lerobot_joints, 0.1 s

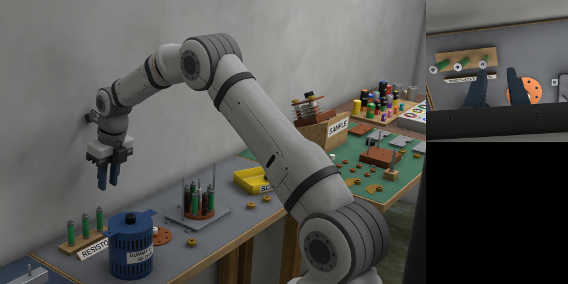R joints 23 52 71 1 49 -10, 711 -266 942, 14 -4 -99, -23 -97 1, 26. Torso joints 541. Camera -109 852 1603, 40 -84 -37, -90 -44 4
{"j1.pos": 22.6, "j2.pos": 51.8, "j3.pos": 70.5, "j4.pos": 1.5, "j5.pos": 49.1, "j6.pos": -10.3, "grip.pos": 24, "t1.pos": 541.2}

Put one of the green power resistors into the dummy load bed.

{"j1.pos": 20.6, "j2.pos": 54.8, "j3.pos": 67.8, "j4.pos": 1.0, "j5.pos": 51.0, "j6.pos": -8.4, "grip.pos": 24, "t1.pos": 541.2}
